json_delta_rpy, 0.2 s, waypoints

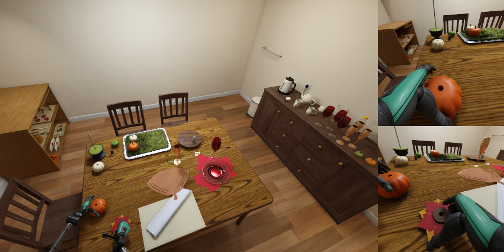R 460 -191 31, 39 37 -84, 73 -68 4, 72, tips 15 -12 123, 15 105 124, 6 44 75, -10 40 66, -21 39 60. L 661 -73 66, 8 -52 -85, -99 -15 0, 96, tips 15 36 106, 21 -130 107, 4 -130 108, -13 -131 104, -30 -124 85. Base. Camera -89 -416 1414, 65 -34 -68, -42 -90 5

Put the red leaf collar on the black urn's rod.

{"right": {"position": {"x": 0.1, "y": 0.0, "z": -8.3}, "rotation": {"roll": 0.0, "pitch": -0.1, "yaw": 0.0}, "thumb": {"thumb_x": -0.2, "thumb_y": 0.3, "thumb_z": 0.1}, "index": {"index_x": 0.3, "index_y": 0.3, "index_z": 0.4}, "middle": {"middle_x": -0.7, "middle_y": -0.2, "middle_z": 0.5}, "ring": {"ring_x": -0.6, "ring_y": 0.6, "ring_z": 0.5}, "little": {"little_x": 0.7, "little_y": 0.0, "little_z": 0.5}}, "left": {"position": {"x": -0.6, "y": -0.5, "z": -12.9}, "rotation": {"roll": 0.0, "pitch": -0.2, "yaw": 0.3}, "thumb": {"thumb_x": -0.8, "thumb_y": 0.4, "thumb_z": 0.7}, "index": {"index_x": -0.1, "index_y": 0.0, "index_z": 0.0}, "middle": {"middle_x": 0.0, "middle_y": -0.2, "middle_z": -0.3}, "ring": {"ring_x": 0.1, "ring_y": 0.1, "ring_z": 0.0}, "little": {"little_x": -0.5, "little_y": -1.1, "little_z": -2.4}}}
